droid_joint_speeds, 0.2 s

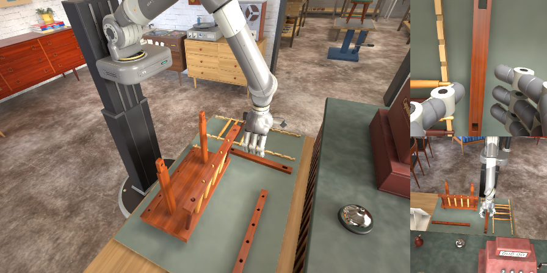R joints -3 57 5 92 -16 34 89, 651 66 896, 4 1 -100, 7 -100 -1, 37, tips 0 -31 176, 30 29 178, 0 29 178, -30 29 178. Torso joints 921. Base. Camera 856 -586 1500, -45 63 -64, 83 55 -5

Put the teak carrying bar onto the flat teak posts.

[0.00, 0.23, 0.04, -0.30, -0.13, 0.25, 0.01, 0.76, 0.000, 0.000, 0.000, 0.000, 0.000, 0.000, 0.000, 0.000, 0.000, 0.000, 0.000, 0.000, -0.001, 0.000, 0.000, 0.00]
